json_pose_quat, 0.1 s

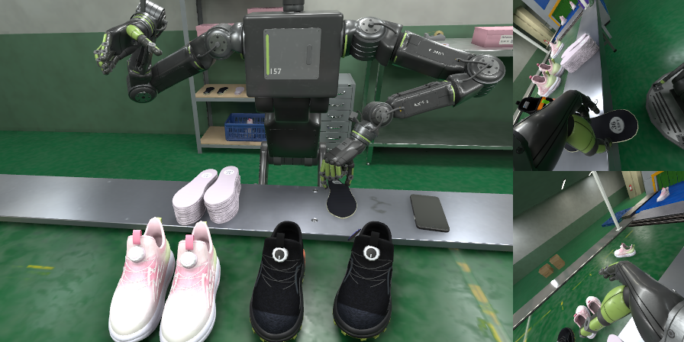R 394 -346 395, 72 56 -40, 60 -80 -5, 96, tips 15 -12 123, 21 106 124, 4 106 125, -13 107 122, -28 104 102. L 263 141 15, 10 3 -99, -34 94 0, 34, tips 15 -13 125, 15 -80 125, 6 -44 69, -9 -40 62, -21 -40 55. Camera 1147 40 513, -88 -13 -46, -13 99 -3
{"right": {"position": [0.394, -0.346, 0.395], "rotation": [0.190, -0.799, -0.252, -0.511], "gripper": 0.096, "thumb": [0.015, -0.012, 0.123], "index": [0.021, 0.106, 0.124], "middle": [0.004, 0.106, 0.125], "ring": [-0.013, 0.107, 0.122], "little": [-0.028, 0.104, 0.102]}, "left": {"position": [0.263, 0.141, 0.015], "rotation": [0.051, -0.173, 0.984, 0.008], "gripper": 0.034, "thumb": [0.015, -0.013, 0.125], "index": [0.015, -0.080, 0.125], "middle": [0.006, -0.044, 0.069], "ring": [-0.009, -0.040, 0.062], "little": [-0.021, -0.040, 0.055]}}

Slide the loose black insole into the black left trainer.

{"left": {"position": [0.260, 0.142, 0.015], "rotation": [0.051, -0.151, 0.987, 0.007], "gripper": 0.033, "thumb": [0.015, -0.012, 0.125], "index": [0.016, -0.080, 0.125], "middle": [0.006, -0.044, 0.070], "ring": [-0.010, -0.040, 0.062], "little": [-0.021, -0.040, 0.056]}}
